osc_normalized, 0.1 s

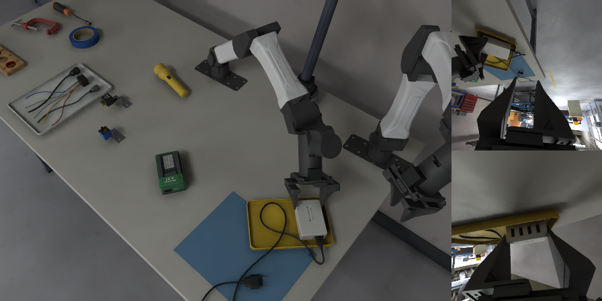R 343 227 828, 53 47 -71, -67 74 -1, 66. L 338 419 1005, 44 -29 -85, 60 80 3, 36. Camera 847 389 1713, -46 -40 -79, -63 78 -3

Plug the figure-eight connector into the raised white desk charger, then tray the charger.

[0.001, 0.002, -0.001, 0.000, 0.000, 0.000, -0.48, 0.000, 0.000, 0.000, 0.000, 0.000, 0.000, 0.04]
